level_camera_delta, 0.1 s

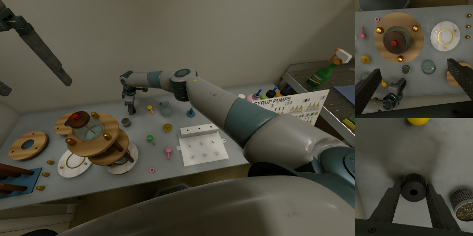R -310 670 529, -24 97 -2, 7 0 -100, 47. L -352 209 246, 0 100 0, -97 0 -26, 128. Base. Head -15 55. Camera 1489, 0 82 57, 100 0 0

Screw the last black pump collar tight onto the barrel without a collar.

R519466492500484500494 L500500500 B500500500 E500500
